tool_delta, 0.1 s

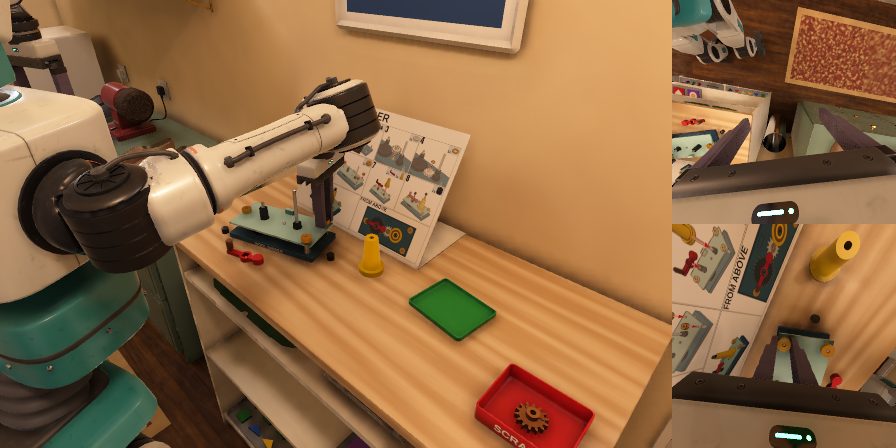R -46 554 877, 0 100 0, -48 0 -88, 22. L -630 321 949, 0 100 0, -89 0 46, 128. Base. Camera 1454, -2 54 84, 100 3 0

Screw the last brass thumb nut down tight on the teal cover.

R500500500500500528478 B500500500
